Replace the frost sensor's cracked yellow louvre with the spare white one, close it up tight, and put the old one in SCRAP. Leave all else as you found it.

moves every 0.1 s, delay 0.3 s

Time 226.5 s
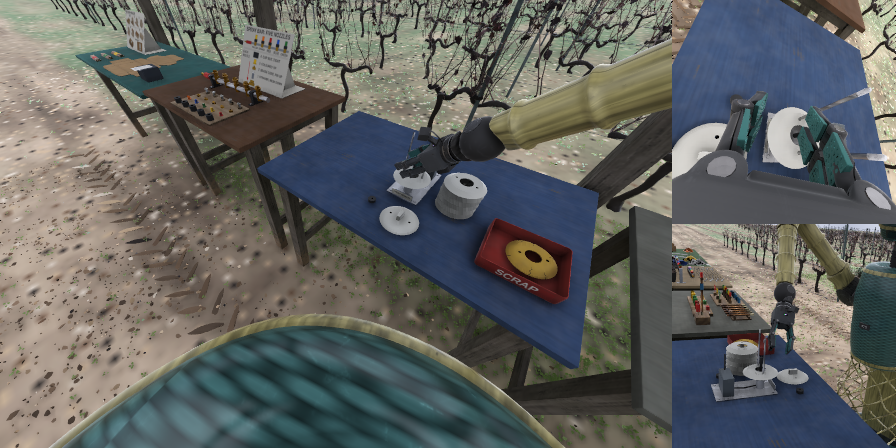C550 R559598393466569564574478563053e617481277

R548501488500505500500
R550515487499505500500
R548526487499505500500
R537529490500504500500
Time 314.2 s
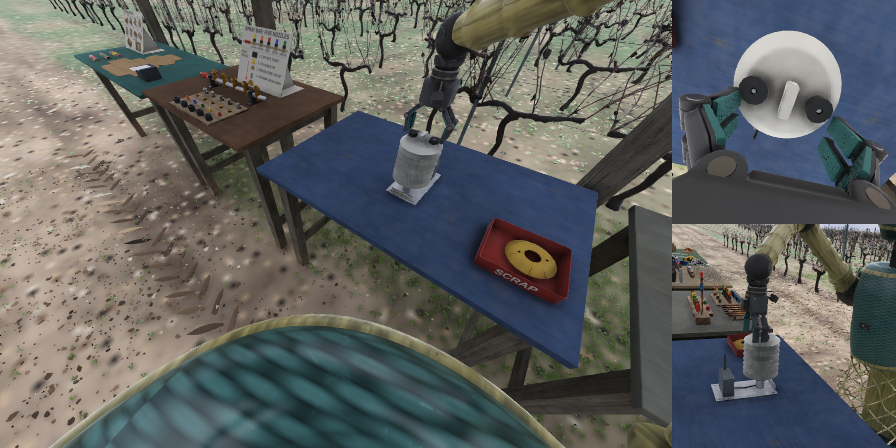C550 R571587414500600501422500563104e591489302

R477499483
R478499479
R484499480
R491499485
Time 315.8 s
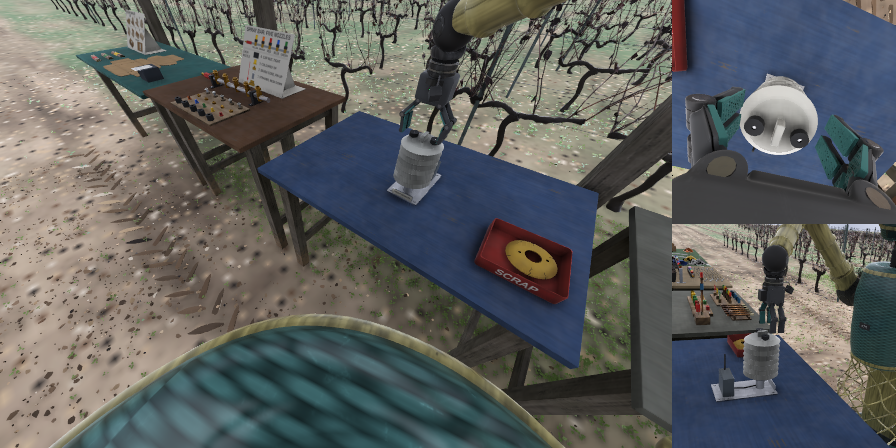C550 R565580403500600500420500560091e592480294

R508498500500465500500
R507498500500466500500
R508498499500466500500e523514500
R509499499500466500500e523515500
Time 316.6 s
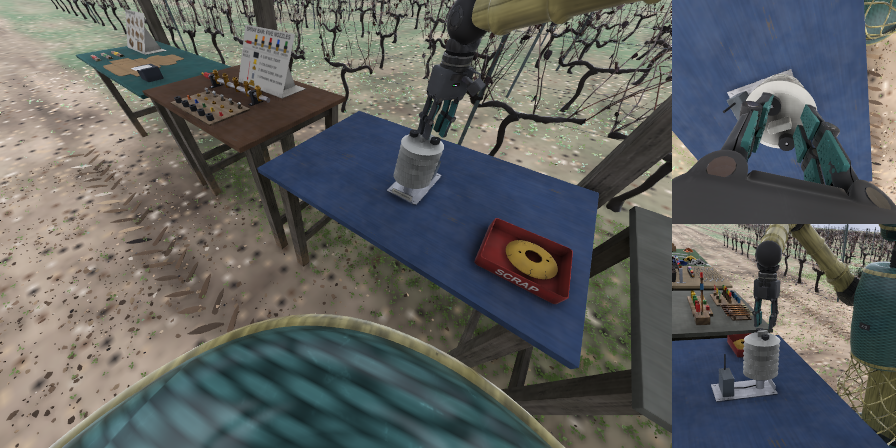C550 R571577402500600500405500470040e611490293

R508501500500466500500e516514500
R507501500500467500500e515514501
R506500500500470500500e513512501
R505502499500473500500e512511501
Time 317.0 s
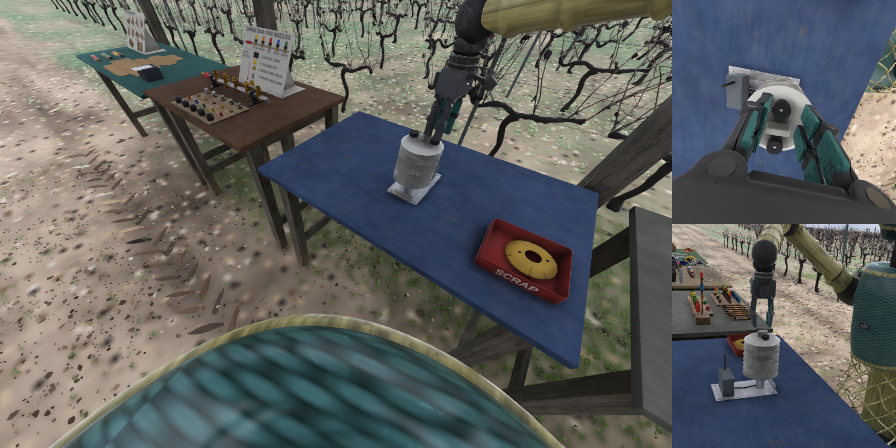C550 R575577402500600500432500427040e619496293

R504507499500481499500e509510501
R503514500500491500500
R502517500500498500500
R501513500
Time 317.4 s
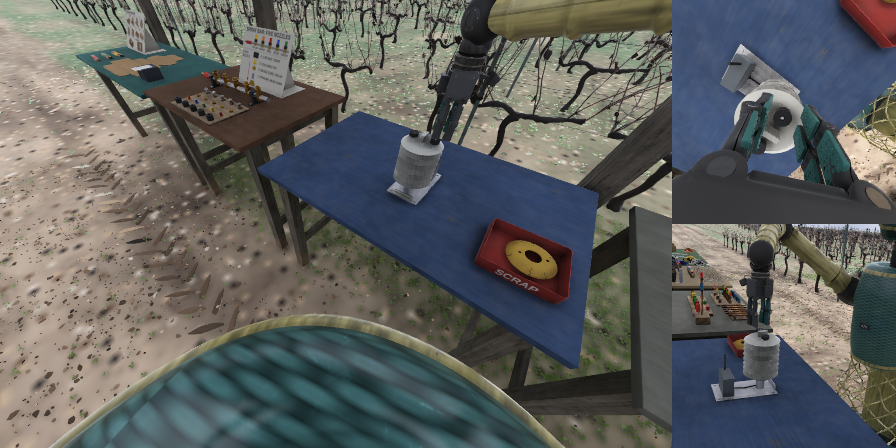C550 R578578402500600500471500404040e625501294

R500506500
hold
R499500500500500500460
hold
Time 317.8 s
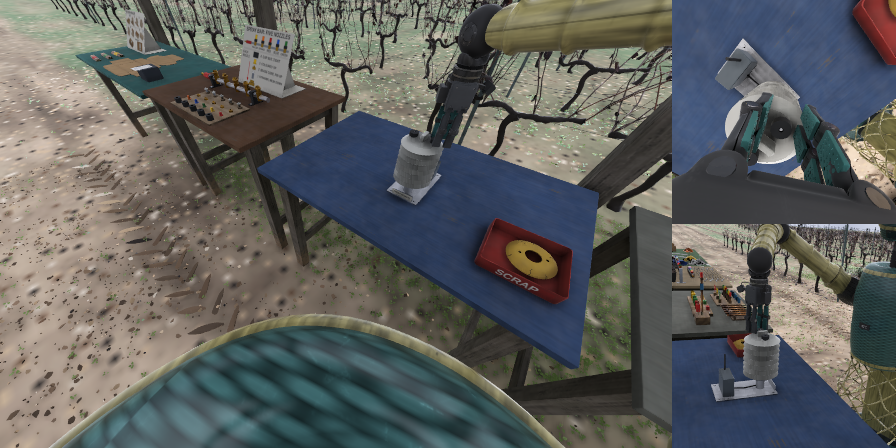C550 R579584402500600500479500402040e627504295

hold
hold
hold
hold
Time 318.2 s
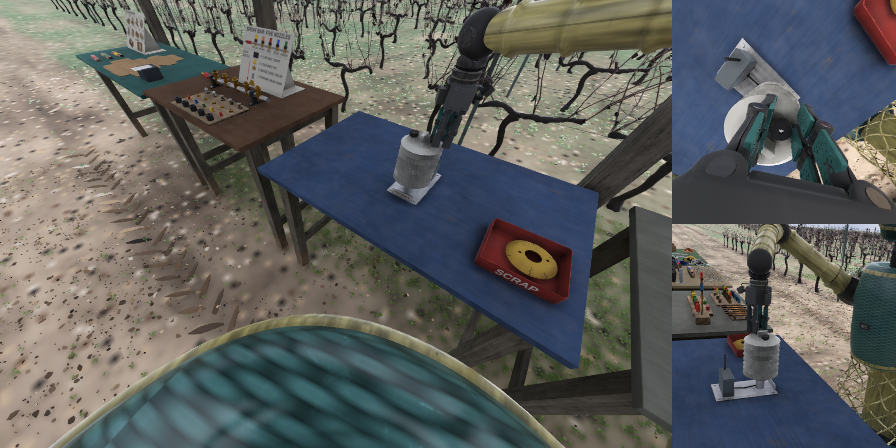C550 R579584402500600500479500402027e627504295

R500500499500512500500
R499500497500523500500
R498499497500529500500e493488496
R498499497500527500500
R499498498500517500500
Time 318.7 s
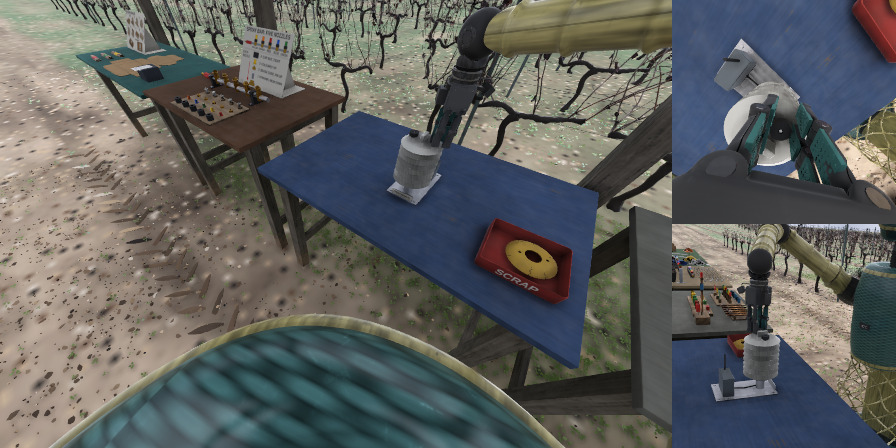C550 R579584402500600500473500404027e626504295

hold
hold
R500498499500502500511
hold
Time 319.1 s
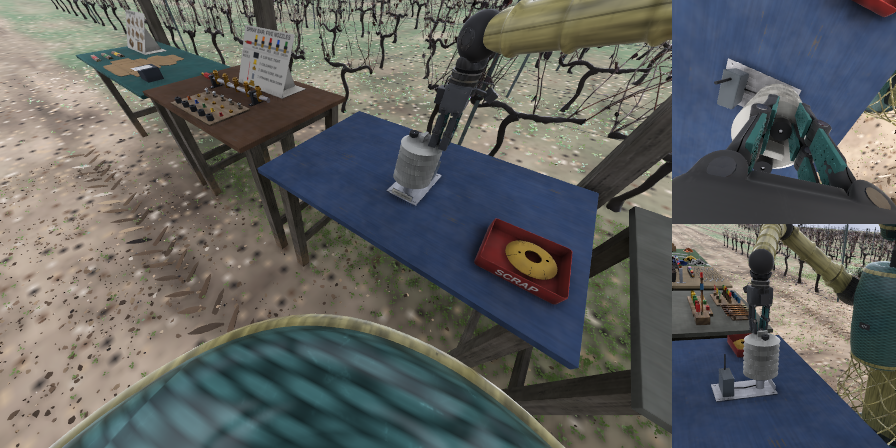C550 R578585401500600500443500418025e624500293

hold
R500500500
R500499501
R500491500
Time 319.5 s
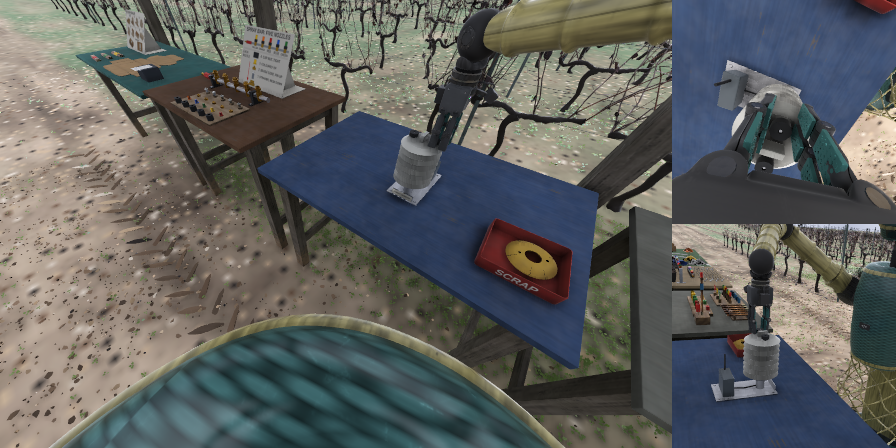C550 R578584401500600500442500419037e623499293

R499482500500500500504
R494481503500497500500
R489486507500494500500e494501506
R483490512500490499500e491505511
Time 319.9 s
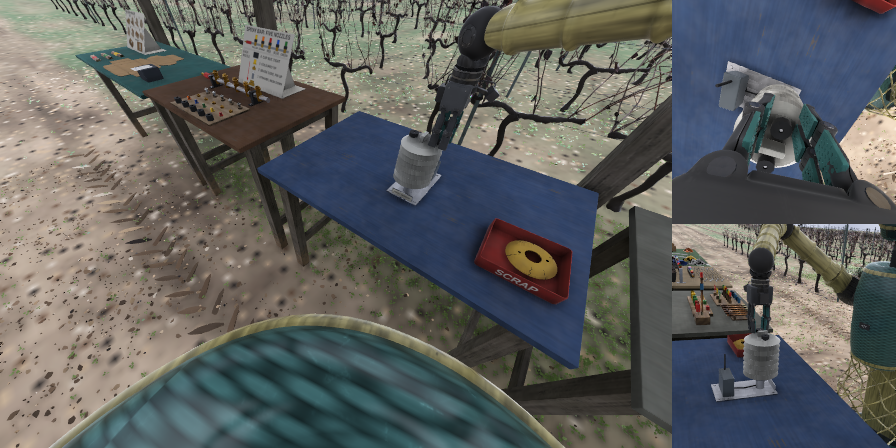C550 R578583401500600500441500419036e623499293

R478492516500486499500
R470497520500482500500
R467502523500481500500
R471508521500483500500
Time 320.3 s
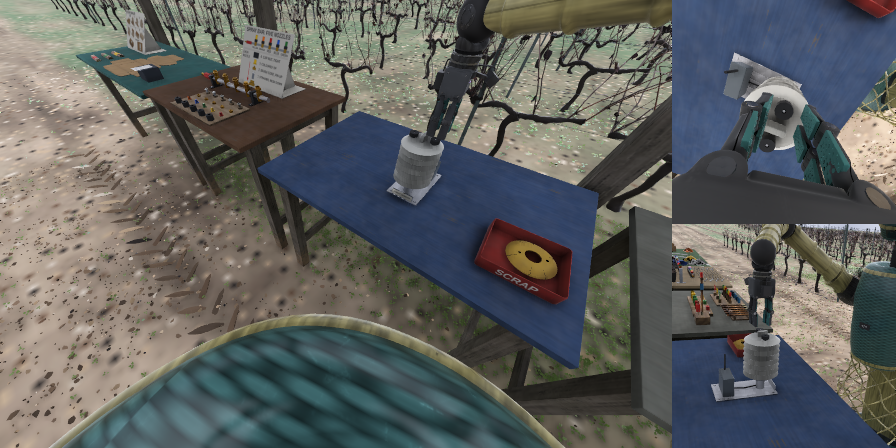C550 R574576404500600500448500415040e620498295

R478513515500487500500
R488516508501493500500e497512511
R496517502501497500500
R500514500
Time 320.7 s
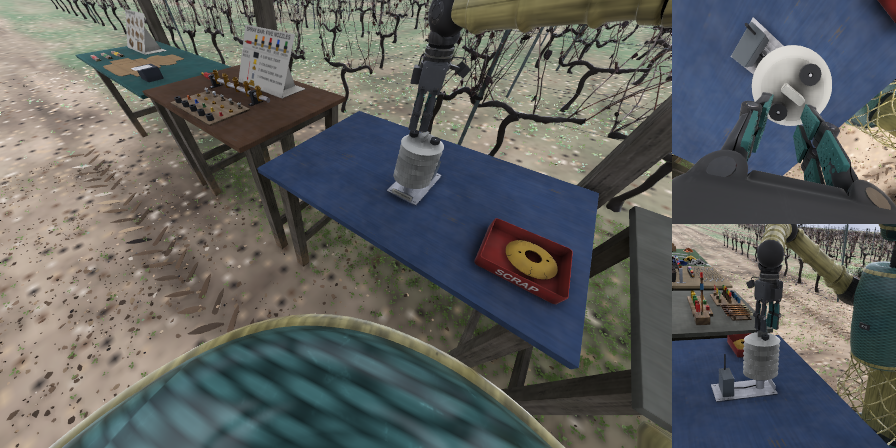C550 R562576413500600499472499404040e611503305

R500509499
hold
R500501500500501500460
R501500500
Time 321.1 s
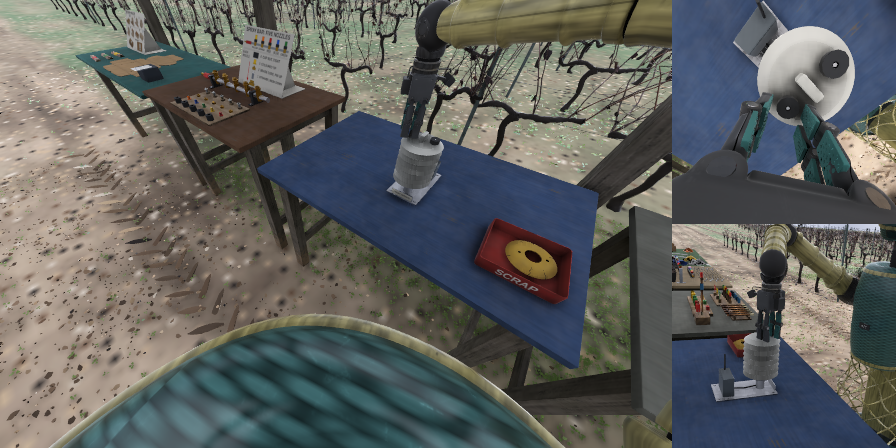C550 R559583415500600500479500402040e610507309

hold
hold
hold
hold
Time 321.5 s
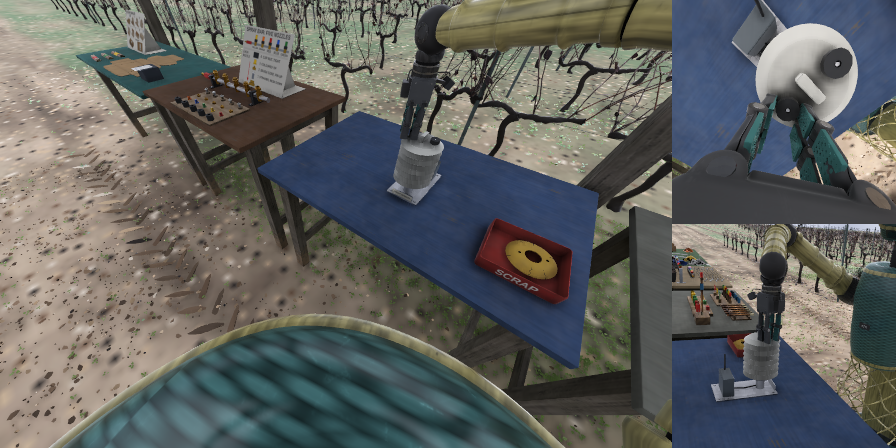C550 R559584415500600500478500402027e610507309

R500499501500511500500
R501499503500523500500
R501499503500529500500
R501499503501527500500e492493499
R500498502501517500500
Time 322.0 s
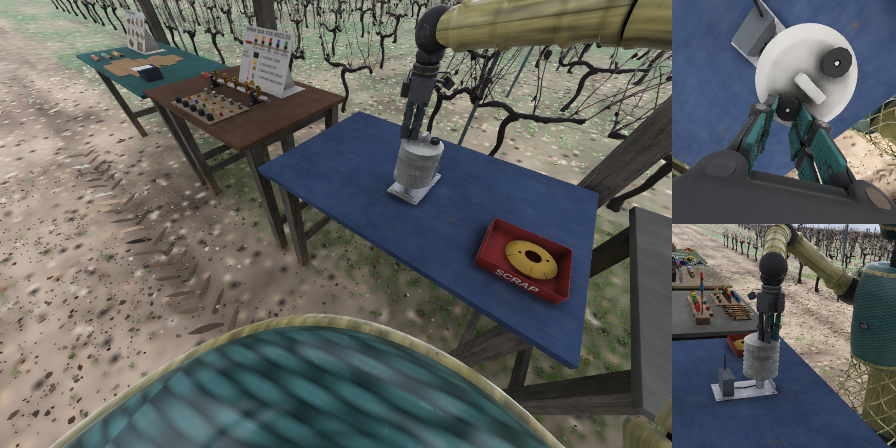C550 R559584415500600500473500404027e610506309

hold
hold
R500499500500502500511
hold
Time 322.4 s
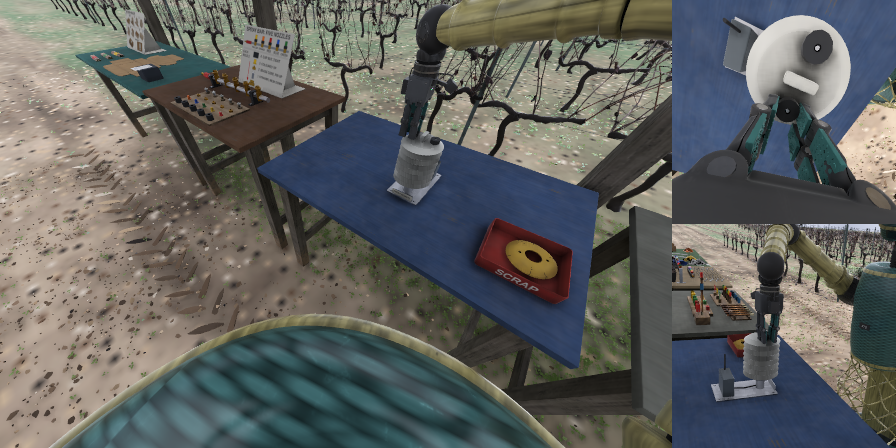C550 R560584416500600500443500418025e607504308

hold
R499499500
R499498500
R500488500
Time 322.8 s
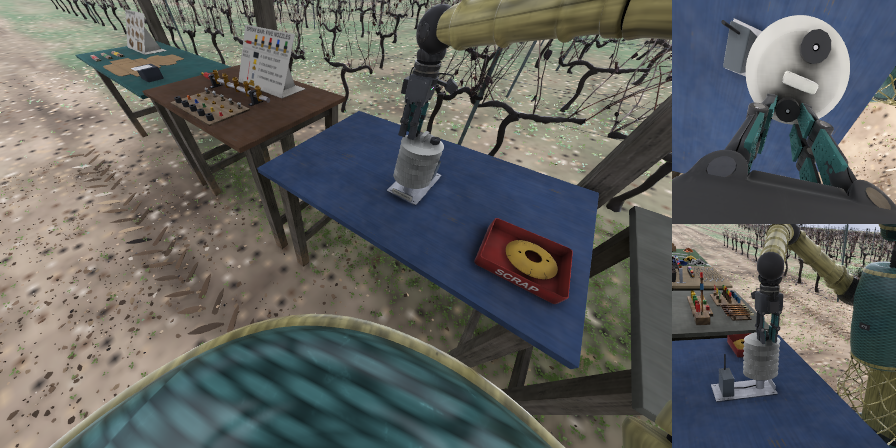C550 R560584416500600500441500419037e607504308

R501477499500500500540
R507468492500500500540e505488488
R515465483500500499540e513484480
R526470473e522482471
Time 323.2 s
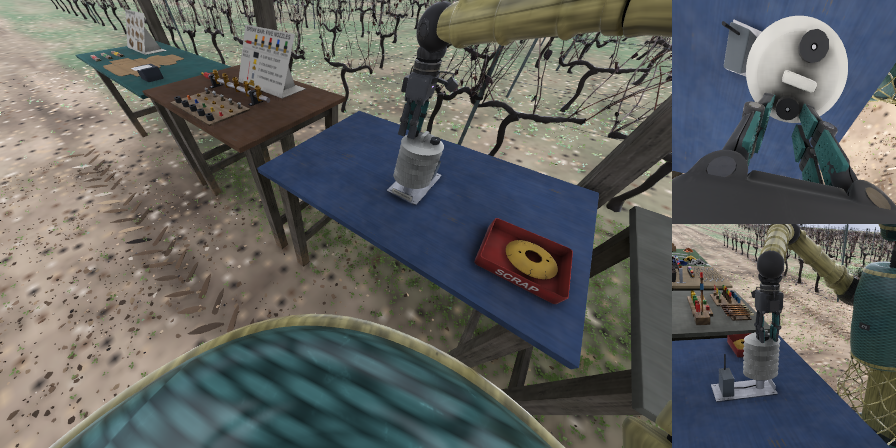C550 R560582416500600500441500419036e606503308

R532478467500500500500e529484465
R535483464e531487463
R536483463e531488462
R535483463e529490462
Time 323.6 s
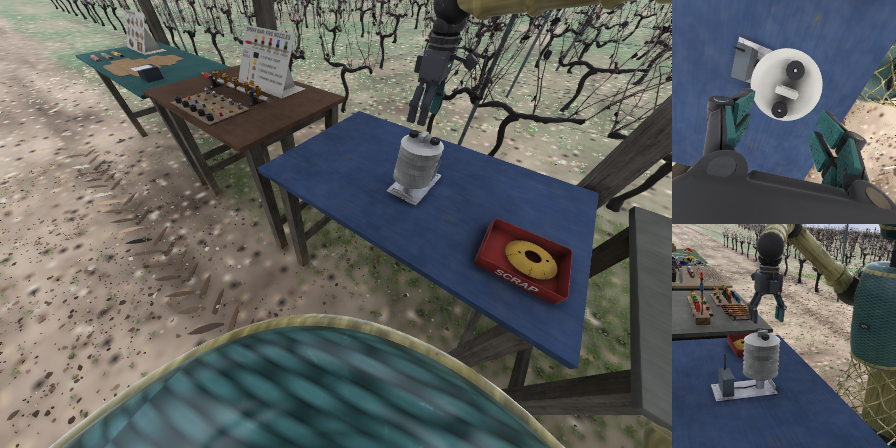C550 R566569409500600500441500419081e611496300

R533484465e527492463
R527488472e521495470
R519491480e514497479
R511495488
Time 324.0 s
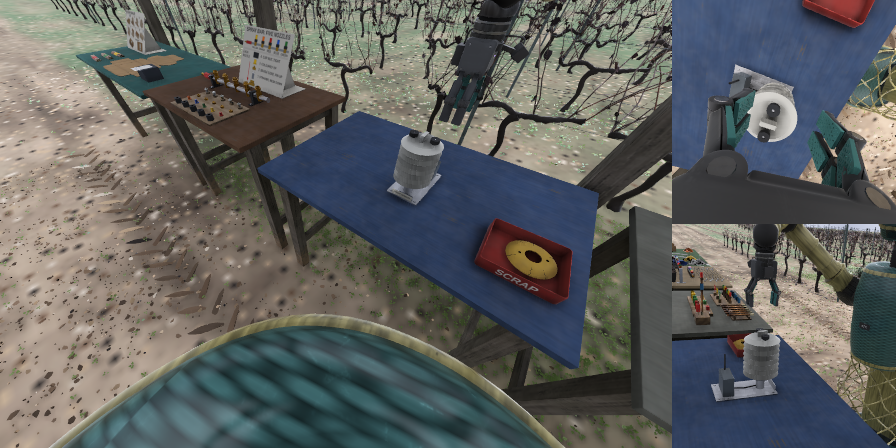C550 R581561394500600501441501419081e625491283

R506497494
R503498497
hold
hold
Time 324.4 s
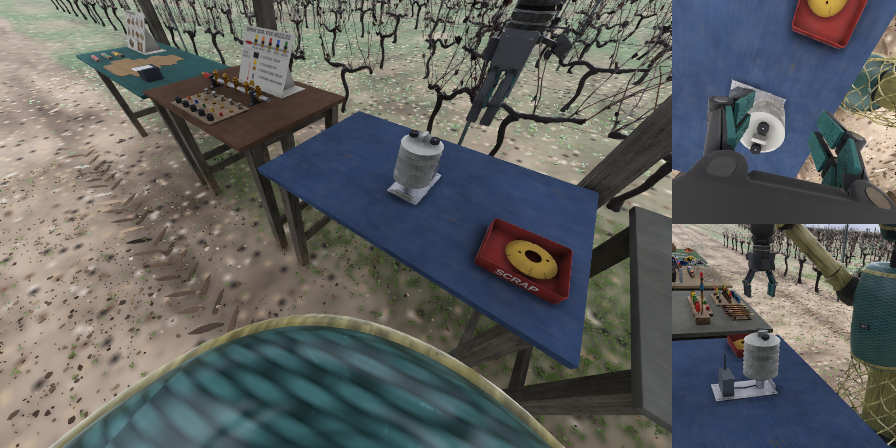C550 R590557384500600501441500419081e632489273

hold
hold
hold
hold
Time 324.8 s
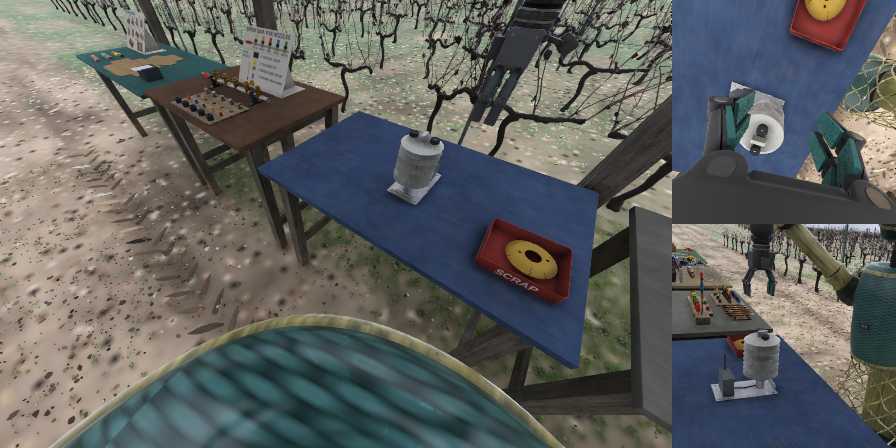C550 R591557384500600500441500419081e632489272

hold
hold
hold
hold
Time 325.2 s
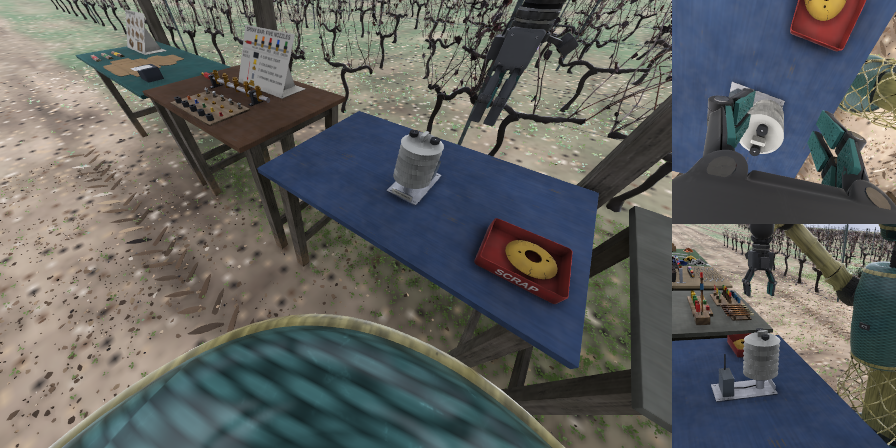C550 R591557384500600500441500419081e632489272

hold
hold
hold
hold
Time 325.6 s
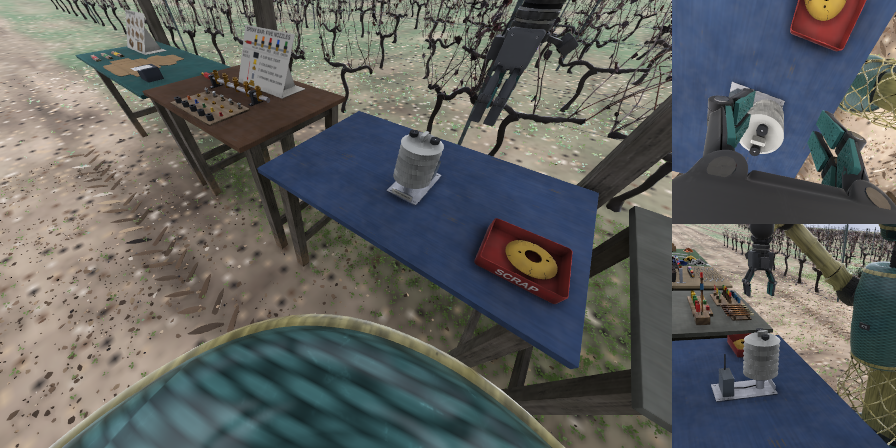C550 R591557384500600500441500419081e632489272

done
